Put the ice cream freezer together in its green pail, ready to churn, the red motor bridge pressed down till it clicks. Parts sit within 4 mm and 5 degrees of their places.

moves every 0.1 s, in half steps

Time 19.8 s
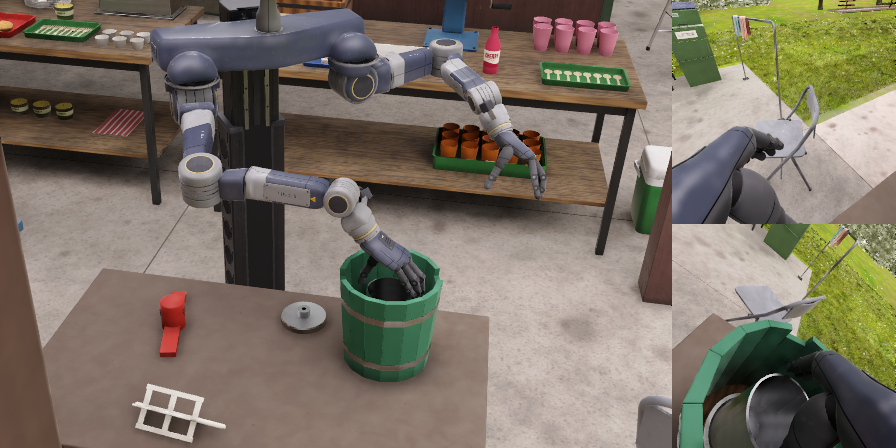C531 R538759625500600499596500474096t515483620i521608623m504611622r487612619l473605602e435707642 L611731685482583448407503536096t515512623i521394624m504394625r487393622l472396602e579692799

R497430500i500504497e503462495
R498418501i500504497e506454495
R497418503e503458497
R497430503e507468499
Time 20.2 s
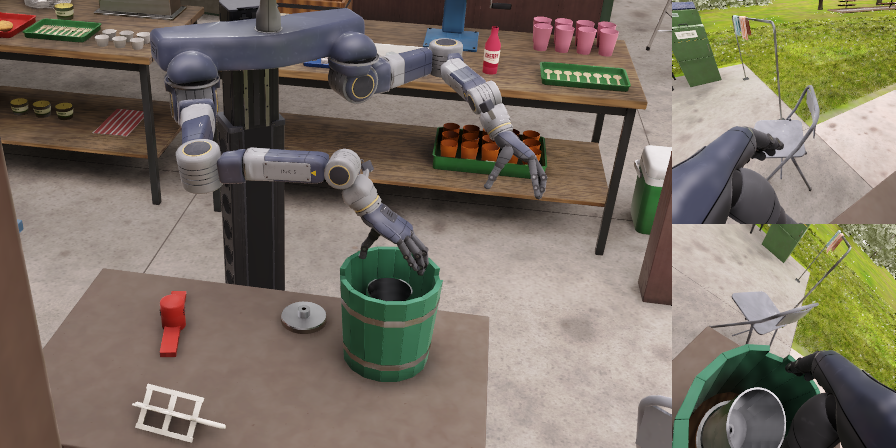C531 R538741625500600499596500474096t515482620i521608623m504612622r487613618l473605602e435698641 L611731685482583448407503536096t515512623i521394624m504394625r487393622l472396602e579692799

R497448500e506478500
R497470500e506486500
R498486501
hold
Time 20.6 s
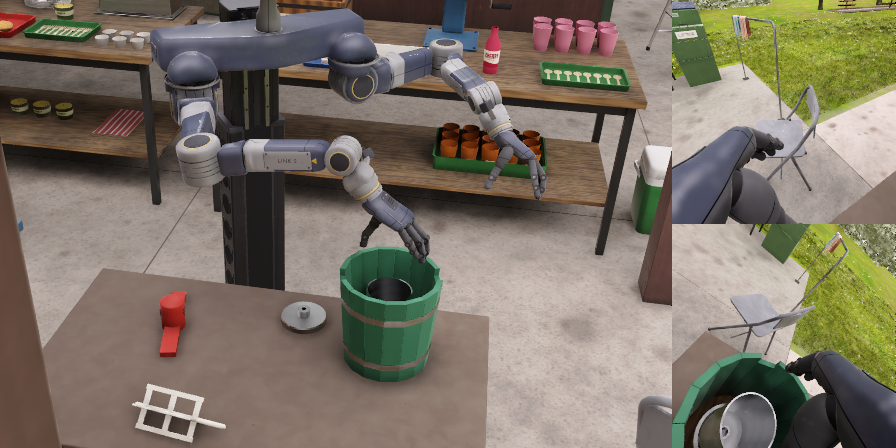C531 R538736625500600499596500474096t515482620i521608623m504612622r487613618l473605601e436694641 L611731685482583448407503536096t515512623i521394624m504394625r487393622l472396602e579692799

hold
R496500501
Rl500501499
Rt500501501i501502499m501499501r500492502l499501499
Rt500503502i502500500m501497502r501459499l500482506
Rt500505503i503499501m502495503r502432473l504450497
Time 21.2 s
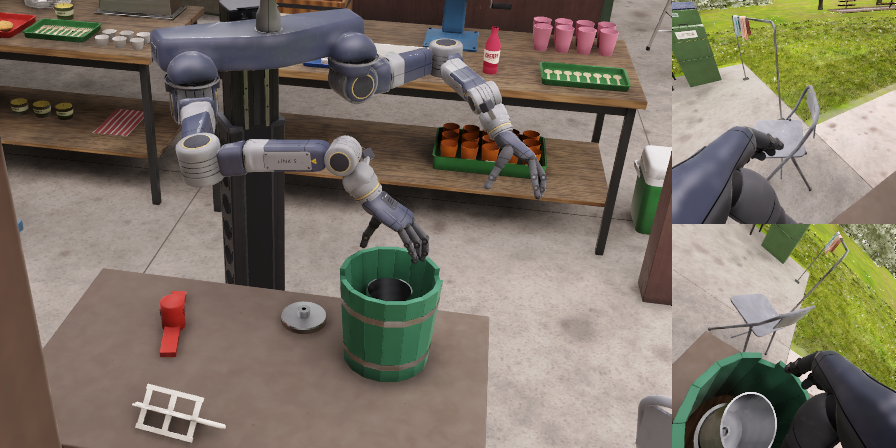C531 R538736625500600499596500474096t515483621i522606624m505610623r488585620l473593607e436694641 L611731685482583448407503536096t515512623i521394624m504394625r487393622l472396602e579692799

Rt500505503i502499501m502495503r503441454l506437470
Ri501500500r502471454l504458455
Rr501494476l502486463
Rl500500485
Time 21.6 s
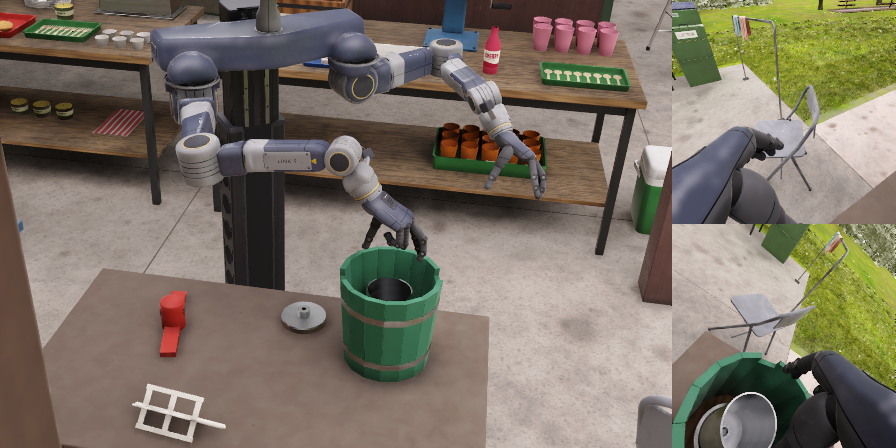C531 R538736625500600499596500474096t515488623i523604625m506606625r490540571l478539563e436694641 L611731685482583448407503536096t515512623i521394624m504394625r487393622l472396602e579692799

Rr500500495l501500494
R488498495499504498500t500508502i500491501m500492500
R474498485496510498500t500512502i500488501m500488500
R457498472492518497500t500511501i500489500m500488500l500500499
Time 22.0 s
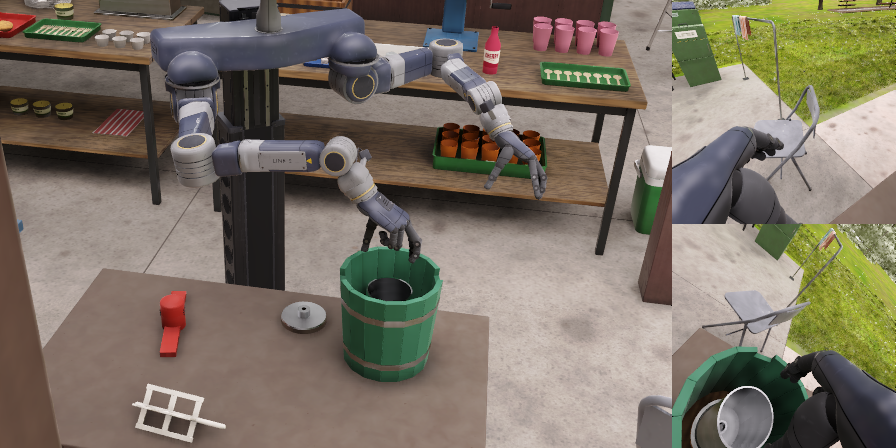C531 R535736622501600496595498468083t515497625i523594626m506597625r490540567l479539560e433694640 L612731685482583448407503536096t515512623i521394624m504394625r487393622l472396602e579692799

R440498459486526493500t500511500i501491499m500488500
R431498454486530493500t500509500i501490500m500488500e432488495
R428500451486532493500t500510500i500489500m500488500
R430498450485534495500t500510500i500488500m500488500
